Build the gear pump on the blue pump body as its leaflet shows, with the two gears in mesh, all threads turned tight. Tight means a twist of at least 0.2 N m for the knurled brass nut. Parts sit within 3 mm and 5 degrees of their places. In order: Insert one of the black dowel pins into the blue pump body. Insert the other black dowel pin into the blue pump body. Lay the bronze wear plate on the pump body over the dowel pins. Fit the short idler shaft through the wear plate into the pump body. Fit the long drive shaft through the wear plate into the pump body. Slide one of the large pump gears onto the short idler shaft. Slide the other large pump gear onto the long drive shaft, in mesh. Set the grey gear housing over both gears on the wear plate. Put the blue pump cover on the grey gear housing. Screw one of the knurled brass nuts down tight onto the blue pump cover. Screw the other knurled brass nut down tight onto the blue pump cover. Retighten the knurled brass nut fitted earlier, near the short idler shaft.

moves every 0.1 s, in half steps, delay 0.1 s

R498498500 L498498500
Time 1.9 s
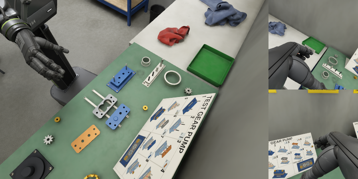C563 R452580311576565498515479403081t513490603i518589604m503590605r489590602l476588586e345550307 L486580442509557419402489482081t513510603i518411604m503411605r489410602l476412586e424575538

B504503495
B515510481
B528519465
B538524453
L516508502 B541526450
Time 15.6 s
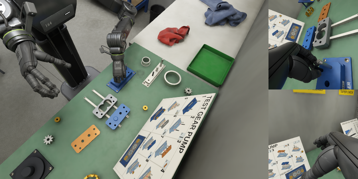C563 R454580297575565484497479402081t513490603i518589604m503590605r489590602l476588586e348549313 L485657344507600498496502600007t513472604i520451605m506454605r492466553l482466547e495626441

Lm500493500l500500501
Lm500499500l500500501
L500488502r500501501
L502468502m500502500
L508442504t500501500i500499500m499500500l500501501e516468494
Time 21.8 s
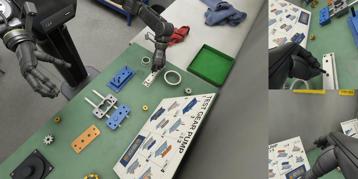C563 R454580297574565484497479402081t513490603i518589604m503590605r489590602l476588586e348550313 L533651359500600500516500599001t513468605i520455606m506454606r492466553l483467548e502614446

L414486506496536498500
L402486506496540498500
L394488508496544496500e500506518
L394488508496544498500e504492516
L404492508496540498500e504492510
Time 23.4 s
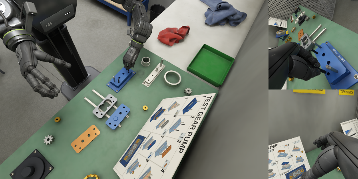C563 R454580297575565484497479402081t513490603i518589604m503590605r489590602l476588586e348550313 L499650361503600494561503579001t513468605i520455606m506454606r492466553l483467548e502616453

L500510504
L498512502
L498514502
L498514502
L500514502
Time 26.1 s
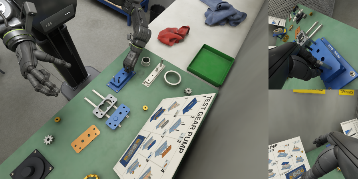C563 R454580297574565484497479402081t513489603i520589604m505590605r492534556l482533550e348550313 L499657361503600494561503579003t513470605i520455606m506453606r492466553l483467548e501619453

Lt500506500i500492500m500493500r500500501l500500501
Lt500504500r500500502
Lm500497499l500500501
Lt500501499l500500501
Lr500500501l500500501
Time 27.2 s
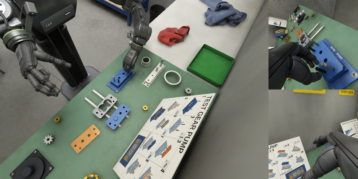C563 R454580297574565484497479402081t513489603i520589604m505590605r492534556l482533550e348550313 L500652361503600493560504580018t513476604i520446605m506445605r492466555l482467550e502618454

L550388532472460500500e512466572
L566404542464448498500e504476596
L576430548458440494500e494486608
L578456550456436492500
L578476550456434488500
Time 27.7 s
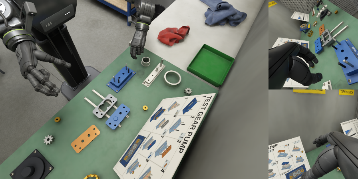C563 R454580297575565484497479402081t513489603i520589604m505590605r492534556l482533550e348550313 L510632367510596475536520591023t513478604i520443605m506443605r492466555l482467550e504612469

L578492548456434484500
L576504546458436480500
L570510544462440476500
L562514538466446476500
L552516532472454478500
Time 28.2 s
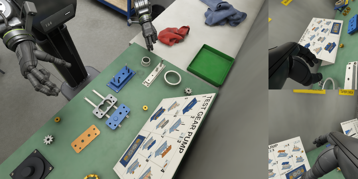C563 R454580297575565484497479402081t513489603i520589604m505590605r492534556l482533550e348550313 L528629376536583458496546589023t513478604i520443605m506443605r492466555l482467550e498615487

L540516524480464484500
L526512518488476488500
hold
L504504506498494496500
hold
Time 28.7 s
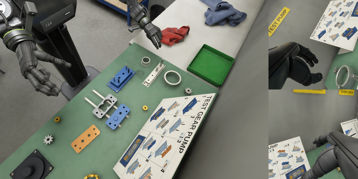C563 R454580297574565484497479402081t513489603i520589604m505590605r492534556l482533550e349550313 L537631381555572458482559579023t513478604i520443605m506443605r492466555l482467550e492625490

hold
hold
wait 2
L496500500
L496500498
hold
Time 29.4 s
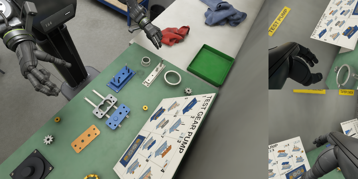C563 R454580297574565484497479402081t513489603i520589604m505590605r492534556l482533550e349550313 L537632381556572459481560578023t513478604i520443605m506443605r492466555l482467550e491626490

hold
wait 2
R492498494500502500500
R478496474498506502500
R456494444496512506500e468514502
R430496414494516512500e450522506
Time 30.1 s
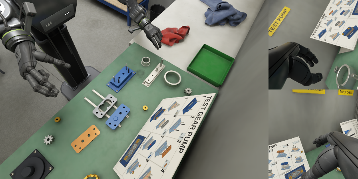C563 R453580296574565483496479402081t513489603i520589604m505590605r492534556l482533550e348550313 L537632381556572458481560578023t513478604i520443605m506443605r492466555l482467550e491627489

R404504388494522516500e434534506
R380518372496524520500e424554506
R362540364502524524500e420574504
R358570370508520528500e424592502
R368602384514512532500e438608498
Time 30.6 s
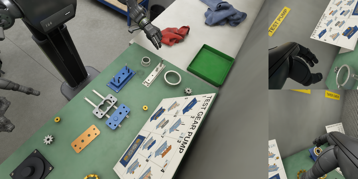C563 R433582272563572471485475404081t513489603i520589604m505590605r492534556l482533550e333560314 L537632381556572458482560578023t513478604i520443605m506443605r492466555l482467550e491627489

R394634406520498536500e458624492
R432660434524484540500e486630482
R480674466524468540500e516630476
R530674498522454542500e542626470
R572662524518442542500e568618466
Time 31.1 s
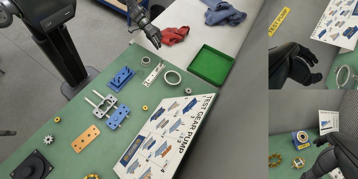C563 R413610253543589484494486401081t513489603i520589604m505590605r492534556l482533550e325585312 L536632380556572458482560578023t513478604i520443605m506443605r492466555l482467550e491627489

R608636542510432540500e594596462
R626608554502428538500e606570464
R628580560494428534500e608546468
R618554560490432530500e602526474
R600534554488440526500e588512480
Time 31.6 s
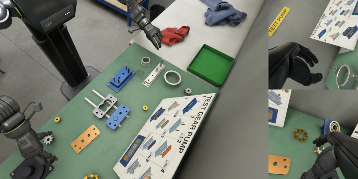C563 R432639261517598506542498409081t513489603i520589604m505590605r492534556l482533550e343604305 L537632380556572459481559578023t513478604i520443605m506443605r492466555l482467550e491626489

R578520542486452522500e576500484
R554510530488466516500e554498490
R532502518492480510500e534496494
hold
R504498504
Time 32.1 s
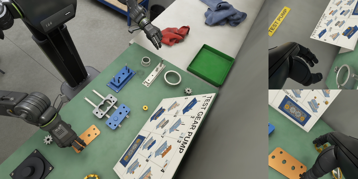C563 R448644269500600500570500428081t513489603i520589604m505590605r492534556l482533550e357605301 L537632381556572459481560578023t513478604i520443605m506443605r492466555l482467550e491627489

hold
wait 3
R496498502
R496496504
hold
hold
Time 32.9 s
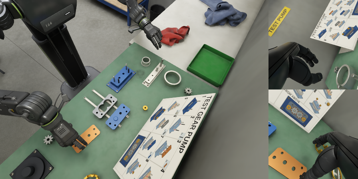C563 R448644269500600500571500429081t513489603i520589604m505590605r492534556l482533550e357605301 L537632381556572459481560578023t513478604i520443605m506443605r492466555l482467550e491627489

hold
R500520502t500502501i500496501m500498500
R500544502t500507501i500492501m500493500
R498570502t500510501m500489500
R498580502t500507500i500495500m500495500
R498574500t500502500i500499500m501500500
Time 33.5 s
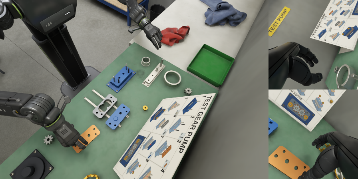C563 R448650269500600500571500429073t513496604i520581605m505583605r492534556l482533550e358607302 L537632381556572459481560578023t513478604i520443605m506443605r492466555l482467550e491627489

R498558502t500507501i500495500m500496500r500500499l500500499
R498534502t500501500i500499500m500497500r499500500l501500500
R498516502r500500501
Rr500500501
hold
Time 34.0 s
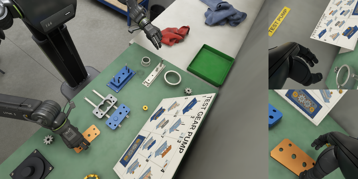C563 R448662269500600500571500429065t513501605i520578605m505578605r491534556l482533550e358611303 L537632381556572459481560578023t513478604i520443605m506443605r492466555l482467550e491627489

hold
R502506506
R504512510500500498500
R506522512
R504528512
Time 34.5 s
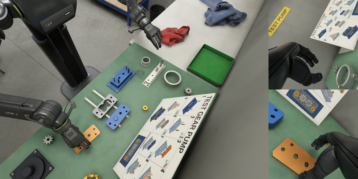C563 R449663270500600500571500429066t513500604i520579605m505578605r492534556l483533550e358611303 L537632381556572459481560578023t513478604i520443605m506443605r492466555l482467550e491627489

R502530508
R500530506
R500526504
R500520502
R498512500
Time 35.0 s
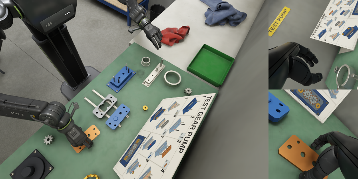C563 R450669271500600500571500429066t513500604i520579605m505578605r492534556l483533550e359614304 L537632381556572459481560578023t513478604i520443605m506443605r492466555l482467550e491627489

R498508502
R498504502
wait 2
Rt500504500i500498500m500497500
Rt500506500i500495500m500495500
Rt500506500
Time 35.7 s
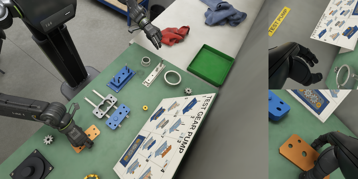C563 R450671271501600500571499429065t513501604i520578605m505578605r492534556l483533550e359615304 L537632381556572458481560578023t513478604i520443605m506443605r492466555l482467550e491627489

Rt500506500i500495500m500495500
Rt500506500i500495500m500495500
Rt500506500m500495500
Rt500501500i500501500m500495500
Rt500508500i500497500m500497500r500500499
Rt501523498i499490500m500491499r500500498l500500498
Rt502536493i499482498m500484497r500500497
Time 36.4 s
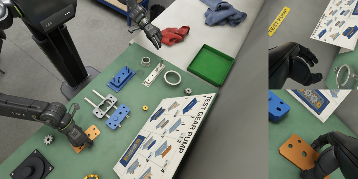C563 R450670271501600500571499429055t513506604i520573605m505573605r492534555l483533550e359615304 L537632381556572458481560578023t513478604i520443605m506443605r492466555l482467550e491627489

Rt503537491i499481498m499482497l500500498
R498500500t503537490i499480497m499481496r500500498l501500498
R498498500r500500498
R498498500t502528492i499488498m500486497r500500498l500500498
R498490500t503529491i499487498r500500498l500500498
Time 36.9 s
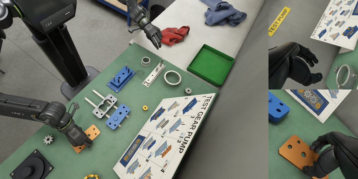C563 R450669271501600500571499429041t513514604i520567605m505569605r492533552l483533547e359614304 L537632381556572458481560578023t513478604i520443605m506443605r492466555l482467550e491627489

R498482500t503531491i499486498m500485497r500500498l500500498
R498472502
R498466502m500484496r500501498l500501498
R498466504
R498472502
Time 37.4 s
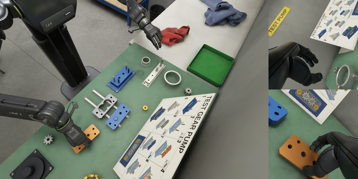C563 R449666271500600500571500429041t512515605i520568605m506570606r492534549l482534544e359613303 L537632381556572459481560578023t513478604i520443605m506443605r492466555l482467550e491627489

hold
Rt503530490r500501499l500501499
hold
hold
R504486512
